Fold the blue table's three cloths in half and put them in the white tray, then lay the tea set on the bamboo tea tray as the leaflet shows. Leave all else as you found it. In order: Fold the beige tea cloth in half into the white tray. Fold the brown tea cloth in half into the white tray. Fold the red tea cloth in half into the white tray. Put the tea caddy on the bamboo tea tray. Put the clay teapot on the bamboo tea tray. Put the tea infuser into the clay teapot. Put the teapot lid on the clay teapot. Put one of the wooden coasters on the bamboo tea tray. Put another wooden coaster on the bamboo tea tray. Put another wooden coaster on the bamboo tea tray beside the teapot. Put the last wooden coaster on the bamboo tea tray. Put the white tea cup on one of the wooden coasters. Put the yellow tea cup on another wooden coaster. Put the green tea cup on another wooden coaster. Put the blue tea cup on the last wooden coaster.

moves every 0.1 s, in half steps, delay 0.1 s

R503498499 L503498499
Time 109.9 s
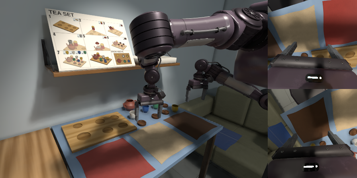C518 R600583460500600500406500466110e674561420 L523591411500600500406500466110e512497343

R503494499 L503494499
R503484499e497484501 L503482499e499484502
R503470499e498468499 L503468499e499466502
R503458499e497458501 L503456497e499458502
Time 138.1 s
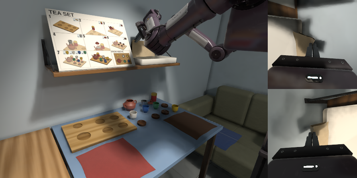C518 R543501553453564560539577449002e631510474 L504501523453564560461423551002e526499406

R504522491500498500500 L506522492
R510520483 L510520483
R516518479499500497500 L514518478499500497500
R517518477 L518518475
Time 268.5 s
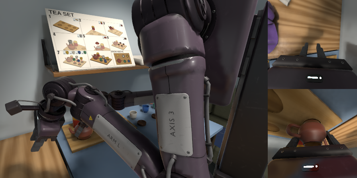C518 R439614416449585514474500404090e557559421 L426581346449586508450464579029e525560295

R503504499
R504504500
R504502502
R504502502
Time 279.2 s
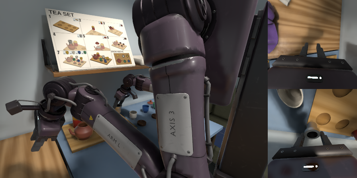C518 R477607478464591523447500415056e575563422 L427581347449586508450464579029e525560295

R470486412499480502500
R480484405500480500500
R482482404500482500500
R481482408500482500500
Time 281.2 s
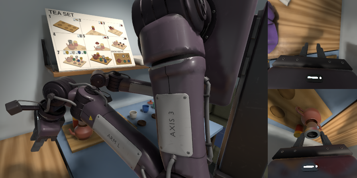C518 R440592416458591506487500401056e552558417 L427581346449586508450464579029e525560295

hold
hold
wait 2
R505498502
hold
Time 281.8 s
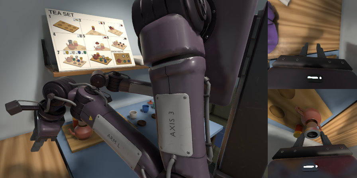C518 R440593416458591505487500401056e552558417 L426581346449586508450464579029e525560295

hold
hold
R504502500
R506506501
R506510501
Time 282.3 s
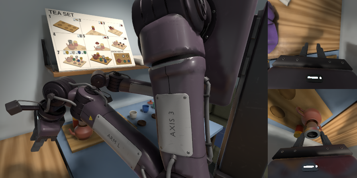C518 R440593416458591505487500401056e552558417 L426581346449586508450464579029e525560295

R504512500
R503514499
R502516501
R504516502
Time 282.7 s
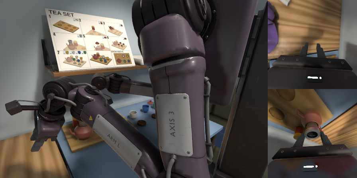C518 R441596416458591505487500401056e553559417 L427581346449586508450464579029e525560295

R504514502
R504516500
R503518499
R502518501e499498511
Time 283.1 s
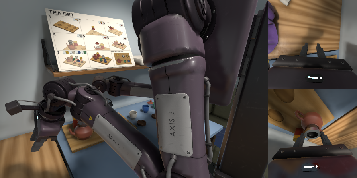C518 R441600416458591505487500401056e554559418 L426581346449586508450464579029e525560295

R502516501
R502512501
R503508499
hold
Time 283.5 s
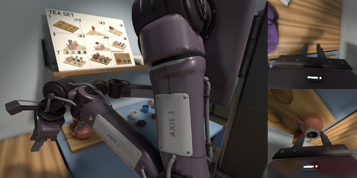C518 R441604416458591505487500401056e554559419 L426581346449586508450464579029e525560295

hold
hold
R504506502502500501516
hold
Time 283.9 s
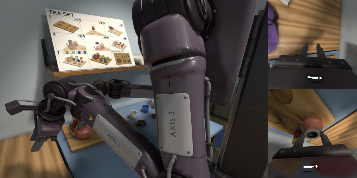C518 R440604416457590505487500401056e554559419 L427581346449586508450464579029e525560295

R504506500501500498500
hold
hold
hold
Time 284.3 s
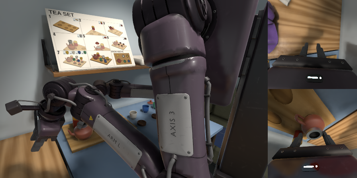C518 R440604416457590505487500401072e554559419 L427581346449586508450464579029e525560295

R504504502
hold
hold
hold
R504496500
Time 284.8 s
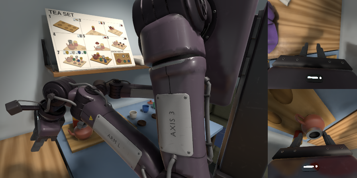C518 R441604416457590505487500401072e554559419 L427581346449586508450464579029e525560295

R507486499
R512474499
R520472500500500500497
R536482508500502500500
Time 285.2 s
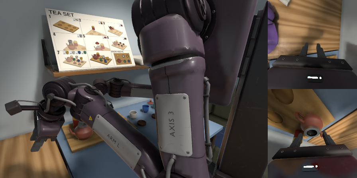C518 R441601416458590505487500401072e555559419 L426581346449586508450464579029e525560295

R550492516500506500495
R566498530501510498500
R578498542501512498500
R578500551500514500496
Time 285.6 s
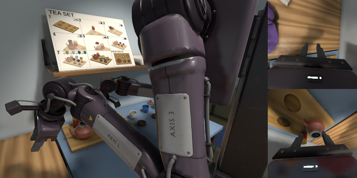C518 R452599419458591507483500401067e564562420 L427581346449586508450464579029e525560295

R572502555500516500493
R569502560500518500500
R569504565500520500496
R571506570501524498500
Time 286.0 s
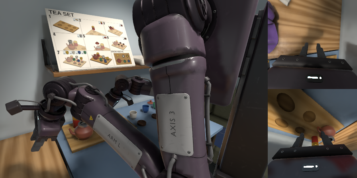C518 R468599431459591512472500404060e579564420 L427581346449586508450464579029e525560295

R572508574501526498497
R571508576500524500500
R571508576500524500496
R569508575500524500500
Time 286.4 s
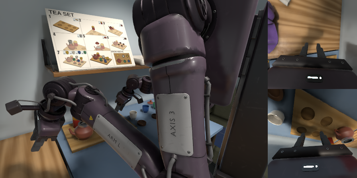C518 R484601448463591519454500411053e592564419 L427581347449586508450464579029e525560295

R569508575502522501500
R567508575502522501500
R564506577501522498495
R563508579501520498500
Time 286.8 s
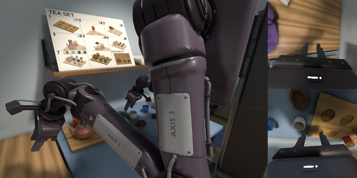C518 R499603465466591526439500420049e599563412 L427581347449586508450464579029e525560295

R564508582500520500500
R561508583500520500500
R559508584500520500495
R559508584501520498500
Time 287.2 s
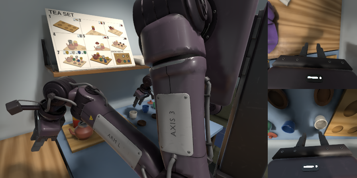C518 R513605483471591530428500431044e595563406 L427581347449586508450464579029e524560295

R555508582503520499497
R553508581502518501500
R551510581500518500500
R548510577500518500500
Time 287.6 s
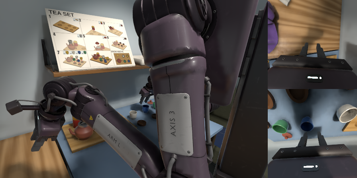C518 R525607502476591534418500442036e589564409 L427581347449586508450464579029e525560295

R547510576500518500500
R546512578501518498500
R547514581503518499497
R545514580502518501500
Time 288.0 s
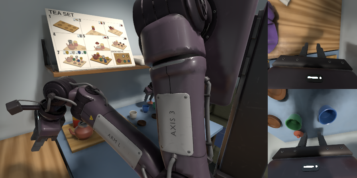C518 R535610519481591537411500454036e585564418 L427581347449586508450464579029e525560295

R538514575500516500496
R525516560500512500500
R515516544502508501500
R507516527
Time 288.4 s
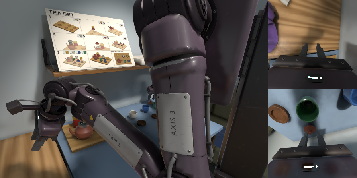C518 R543614536486591539406500465032e583562430 L427581347449586508450464579029e525560295

R500518513
R496518509
R497518507
R498514504
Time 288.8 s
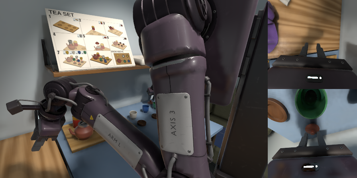C518 R544619541486591540406500466032e582561435 L427581347449586508450464579029e525560295

R498510499
hold
R501498498
hold
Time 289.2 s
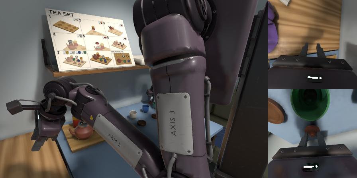C518 R543621542486591540406500466032e582560436 L427581347449586508450464579029e525560295

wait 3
R499498497
R497498497
hold
hold
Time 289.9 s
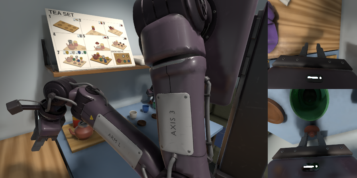C518 R543621542486591540406500466032e582560436 L427581347449586508450464579029e525560295

hold
R501494498
R501492498
hold
R501496498
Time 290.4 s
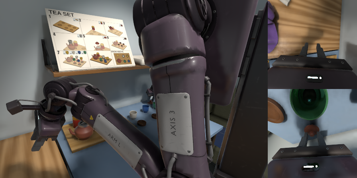C518 R543620542486591540406500466032e582560436 L427581347449586508450464579029e525560295

hold
hold
R501498498500500500493
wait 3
R501498498500500500493
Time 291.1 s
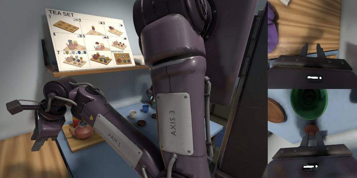C518 R543620542486591540406500466025e582560436 L427581347449586508450464579029e525560295

hold
R501498498500500500493
hold
hold
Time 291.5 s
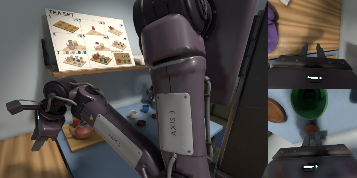C518 R543620542486591540406500466016e582560436 L427581347449586508450464579029e525560295

hold
R501490498500500500494
R501484498
R500480496
R495480491
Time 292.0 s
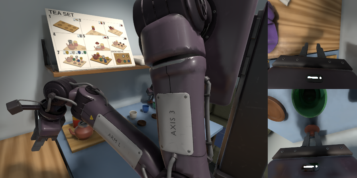C518 R543618542486591539406500466016e582560436 L427581347449586508450464579029e525560295

R479480479500494500500
R458482461500486500500
R441484447500480500500
R432486436500478500500
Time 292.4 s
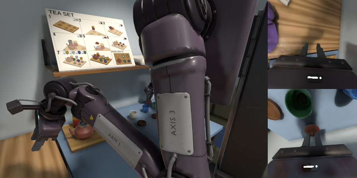C518 R536614536483591538409500460016e581561433 L427581347449586507450464579029e525560295

R429488435500478500500
R430488437500478500500
R432490436500480500500
R432490436499482502500
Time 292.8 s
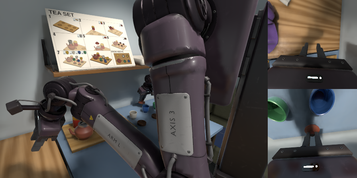C518 R520612522478591535417501445016e580563426 L427581347449586508450464579029e525560295

R429490435499482502500
R430490433500482500500
R432492432500480500500
R431492434500480500500
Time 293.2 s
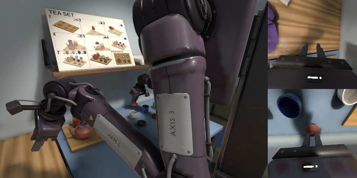C518 R504610507473591532425501434016e580564423 L427581347449586508450464579029e525560295

R432492432500482500500
R432492432499482502500
R436492429499480502500
R437492427500480500500
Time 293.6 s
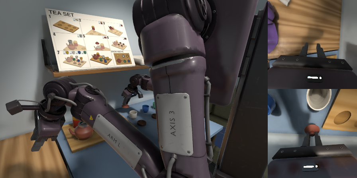C518 R489609492468591527436500423016e578564422 L427581347449586508450464579029e525560295

R440492429500482500500
R446490429500482500500
R454488422499480502500
R464486415499480502500
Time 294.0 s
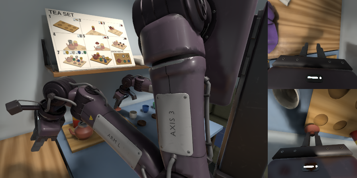C518 R476607476465591522448501415016e575563422 L427581347449586508450464579029e525560295

R474486407500480500500
R480484403500480500500
R481484406499482502500
R478482409499482502500
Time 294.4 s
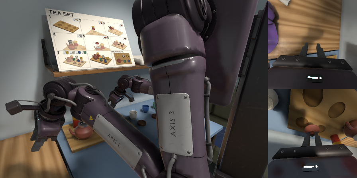C518 R469604455461591517461501408016e576564419 L427581346449586508450464579029e525560295

R473478415500482500500
R469476422500484500500
R466474425500486500500
R464470429500486500500
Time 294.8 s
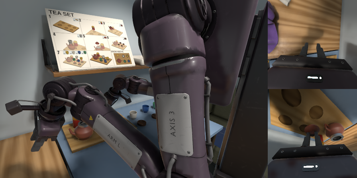C518 R463600436460591512473501404016e575564419 L427581346449586508450464579029e525560295

R461472436498486499500
R457478445498488499500
R450480455499490502500
R447484463500492500500
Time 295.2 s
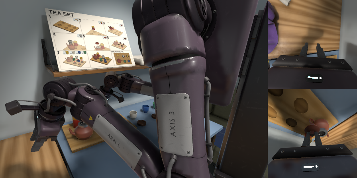C518 R453594423459591508483501401016e565562418 L426581346449586508450464579029e525560295

R448488470500494500500
R454490475500496500500
R470496484
R484502493
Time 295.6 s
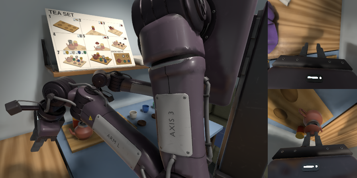C518 R441592416459591506487501401016e554559417 L426581346449586508450464579029e525560295

R495506498
R500506500
R503504499
R503500499
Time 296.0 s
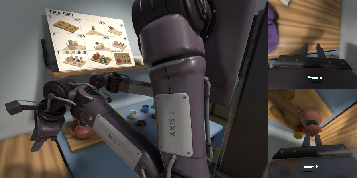C518 R440594416459591506487501401016e552558417 L427581346449586508450464579029e525560295

hold
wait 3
R505498502
hold
hold
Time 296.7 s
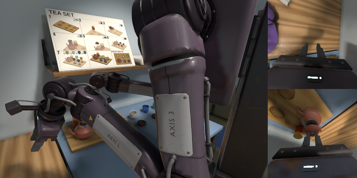C518 R440594416459591506487501401016e552558417 L426581346449586508450464579029e525560295

R502498501
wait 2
R504500502
R504500502501500503500
R505502502
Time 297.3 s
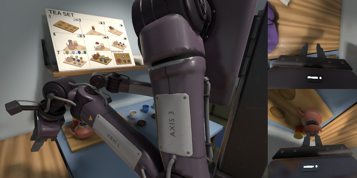C518 R440594416459591506487501401016e552558417 L426581346449586508450464579029e525560295

R506504501
R504506500
R502506501
R502506501
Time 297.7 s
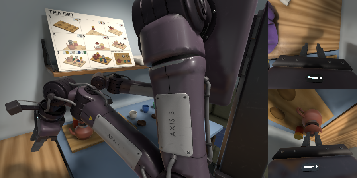C518 R440596416458591506487501401016e553558417 L427581346449586508450464579029e525560295

R502506501
R504506502
R504506500
R503508499
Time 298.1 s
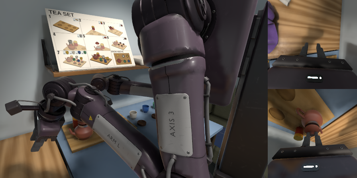C518 R440597416458591507487501401016e553559418 L426581346449586508450464579029e525560295

R502508501
R502504501
R504502500
hold
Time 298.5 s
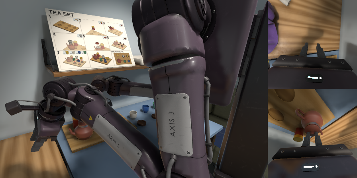C518 R440599416458591506487501401016e553559418 L426581346449586508450464579029e525560295

hold
hold
R502500501500498500516
hold
hold
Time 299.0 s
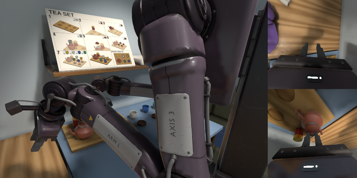C518 R440599416458591506488501401016e553559417 L427581346449586508450464579029e525560295

hold
hold
R502498501
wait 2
R502486501
